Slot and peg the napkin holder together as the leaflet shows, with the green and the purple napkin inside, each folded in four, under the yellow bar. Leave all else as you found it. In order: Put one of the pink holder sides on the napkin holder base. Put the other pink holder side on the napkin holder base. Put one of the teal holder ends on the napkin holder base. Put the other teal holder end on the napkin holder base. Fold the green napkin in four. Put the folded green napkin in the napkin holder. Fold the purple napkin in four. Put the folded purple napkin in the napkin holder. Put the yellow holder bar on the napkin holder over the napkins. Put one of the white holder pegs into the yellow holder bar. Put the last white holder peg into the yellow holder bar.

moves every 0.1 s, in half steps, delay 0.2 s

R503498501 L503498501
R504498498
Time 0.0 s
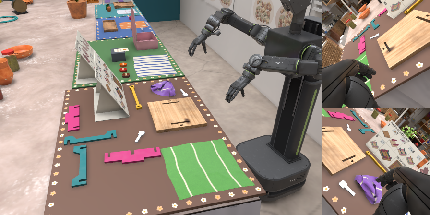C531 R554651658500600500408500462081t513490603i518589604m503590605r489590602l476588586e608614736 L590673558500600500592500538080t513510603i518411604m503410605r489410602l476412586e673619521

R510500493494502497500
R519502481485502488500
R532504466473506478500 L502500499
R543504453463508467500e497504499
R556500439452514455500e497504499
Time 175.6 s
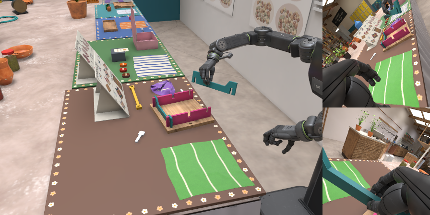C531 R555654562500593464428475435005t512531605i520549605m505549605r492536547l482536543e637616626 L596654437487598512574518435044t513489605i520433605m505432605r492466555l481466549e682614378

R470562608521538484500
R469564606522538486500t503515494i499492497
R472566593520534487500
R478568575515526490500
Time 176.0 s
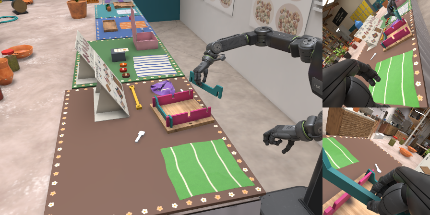C531 R548667584504597477412492454005t512531605i520549605m505549605r492536547l482536543e638617626 L596654437487598512574518435044t513489605i520433605m505432605r492466555l481466549e682614378

R485568549511518494500
R492564524
R499550507
R503528501
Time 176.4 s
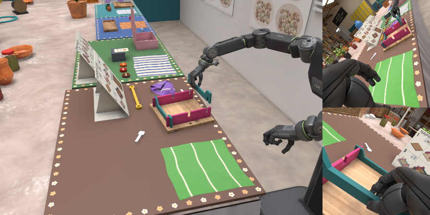C531 R545679595506598483406500465005t513531604i520549605m505549605r492536547l482536543e635619624 L596654437487598512574518435044t513489605i520433605m505432605r492466555l481466549e682614378

R504510498502500499500
hold
hold
hold
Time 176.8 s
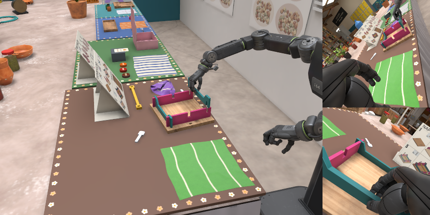C531 R545683595506598484406500465005t513531604i520549605m505549605r492536547l482536543e635620624 L596654437487598512574518435044t513489605i520433605m505432605r492466555l481466549e682614378

hold
hold
R501496497 L504500498
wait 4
R502502499498500501500
R504508498496500500500
R503512496494498501500e494500497
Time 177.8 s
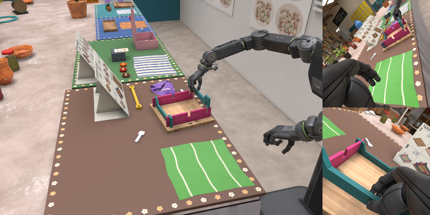C531 R545683595506598484406500465005t513531604i520549605m505549605r492536547l482536543e635621624 L596654437487598512574518435044t513489605i520433605m505432605r492466555l481466549e683614378

R504512498
R502512499
R502512499498500501500
R502512499t501514495
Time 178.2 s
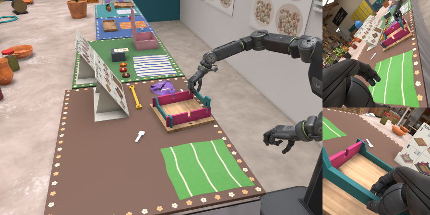C531 R545685594506598481407499464005t513531604i520549605m505549605r492536547l482536543e634621623 L596654437487598512574518435044t513489605i520433605m505432605r492466555l481466549e683614378

R504512500
R504512500
R502512499
R502512499
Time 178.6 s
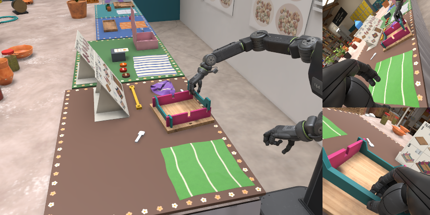C531 R545687594506598480407498464005t513531604i520549605m505549605r492536547l482536543e634621623 L596654437487598512574518435044t513489605i520433605m505432605r492466555l481466549e683614378

R502512499
R502512499
R502512499
R502512499
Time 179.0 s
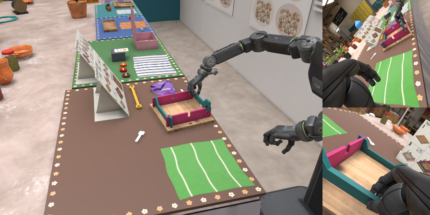C531 R545690594506598480406498465005t513531604i520549605m505549605r492536547l482536543e633622623 L596654437487598512574518435044t513489605i520433605m505432605r492466555l481466549e683614378

R502512499
R502512499
R503512501
R503512501
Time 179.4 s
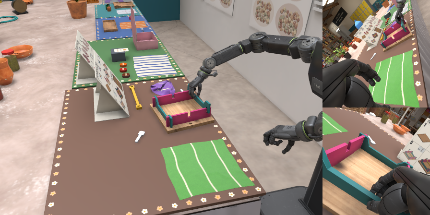C531 R545692594506598480407498465005t513531604i520549605m505549605r492536547l482536543e633623622 L596654437487598512574518435044t513489605i520433605m505432605r492466555l481466549e683614378

R504512500
R504512498
R502512499
R502512499
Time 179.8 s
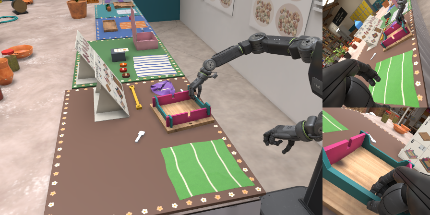C531 R545695594506598480407498465005t513531604i520549605m505549605r492536547l482536543e632624622 L596654437487598512574518435044t513489605i520433605m505432605r492466555l481466549e683614378

R502512499
R502512499
R502512499
R502510499
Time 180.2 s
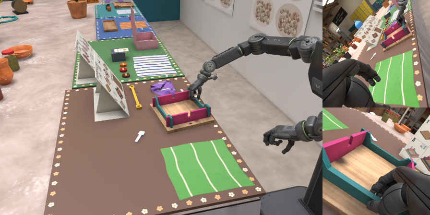C531 R545697594506598480407498465005t513531604i520549605m505549605r492536547l482536543e632625621 L596654437487598512574518435044t513489605i520433605m505432605r492466555l481466549e683614378

R502510499
R502512499
R502512499
R502512499
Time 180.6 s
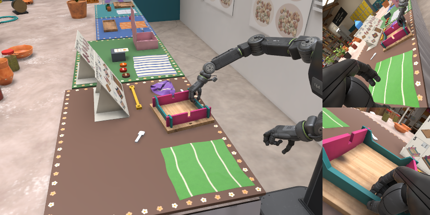C531 R545700594506598480407498465005t513531604i520549605m505549605r492536547l482536543e631627621 L596654437487598512574518435044t513489605i520433605m505432605r492466555l481466549e683614378

hold
hold
R502498499
Rt502515495i498491497m500494498
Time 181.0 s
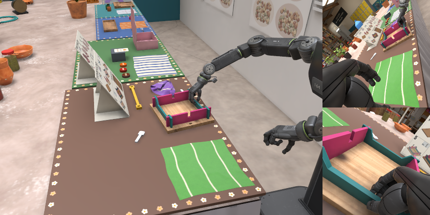C531 R545701594506598480406498465005t513531604i520548605m505549605r492536547l482536543e631628620 L596654436487598512574518435044t513489605i520433605m505432605r492466555l481466549e683614378

hold
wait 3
Rt501508498i499496499m499497499
Rt500499500i500499500m500499500
R503498501i500501500m500501500
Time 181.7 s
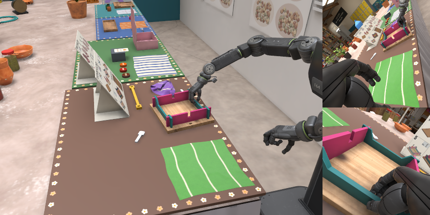C531 R545701594506598480406498465005t513531605i520548605m506549605r492536547l482536543e631627620 L596654437487598512574518435044t513489605i520433605m505432605r492466555l481466549e683614378

Rt500499500i500502500m500502500
Rt500499500i500503500m500503500
Rt500498500i500503500m500503500
R502498499t500492500i500507500m500508500r500500501l500499503
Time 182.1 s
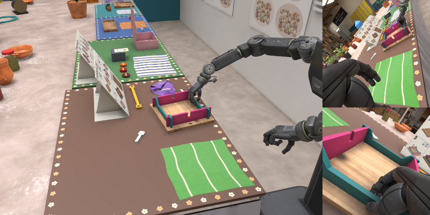C531 R545701594506598480407498465010t513528605i520551606m506551606r492536547l482536543e631627620 L596654436487598512574518435044t513489605i520433605m505432605r492466555l481466549e683614378

Rt500492500i500507500r500498505
Rl501498505
Rr500499503l500499502
Rr500500502l501498503
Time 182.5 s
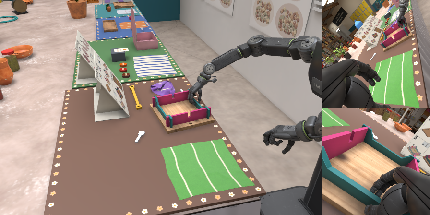C531 R545701594506598480407498465025t513521605i520558606m506558606r492534551l482534546e631627620 L596654436487598512574518435044t513489605i520433605m505432605r492466555l481466549e683614378

Rr500500502
hold
Rr500500502l500500501
R502484499
R502456499
R504424495500498500500r500500501l500501501
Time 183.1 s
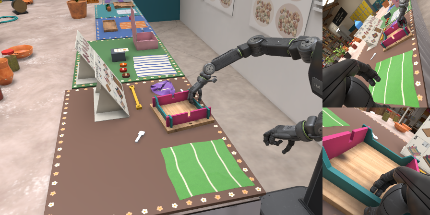C531 R545700594506598480407498465026t512520605i520559606m506559606r492534555l482532549e631627620 L596654437487598512574518435044t513489605i520433605m505432605r492466555l481466549e683614378

R510396488500496500500
R519390467499488503500
R531402439499478507500
R542420411501468511500
